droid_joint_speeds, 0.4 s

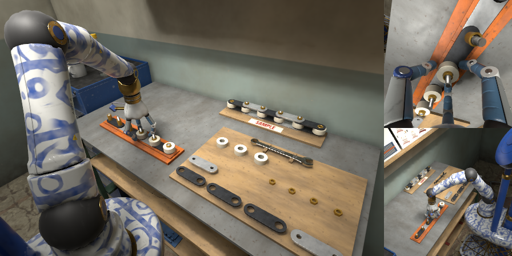R joints -57 28 -25 103 15 51 25, 422 277 39, 0 1 -100, 100 0 0, 51, tips 0 -34 146, 29 16 146, -29 17 147. Torso joints 473. Base. Camera 29 -342 542, 61 54 -58, 63 -78 -7

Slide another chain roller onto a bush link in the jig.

[-0.01, -0.05, -0.01, -0.02, -0.03, 0.06, 0.02, 0.63, 0.000, 0.000, 0.003, 0.000, 0.000, 0.000, 0.000, 0.000, 0.000, 0.000, 0.000, 0.000, 0.000]
